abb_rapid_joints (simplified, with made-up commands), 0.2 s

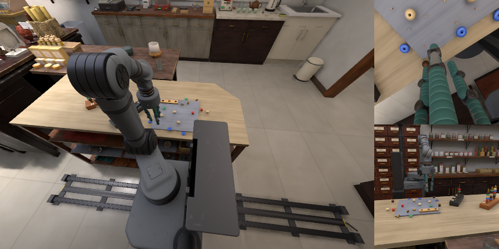R joints 53 32 -7 134 -16 60 -19, 173 -337 94, 1 -1 -100, -99 -12 -1, 42. Torso joints 677. Camera -53 96 662, 6 -59 -81, -100 -10 0
MoveAbsJ [53.3,32.2,-6.7,134.2,-15.5,60.4,-18.9], v10, fine, tool0;
g_MoveTo 42.2;
Set_torso [677.0];

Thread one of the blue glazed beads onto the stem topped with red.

MoveAbsJ [58.4,35.6,-6.3,139.8,-14.1,53.7,-21.0], v300, fine, tool0;
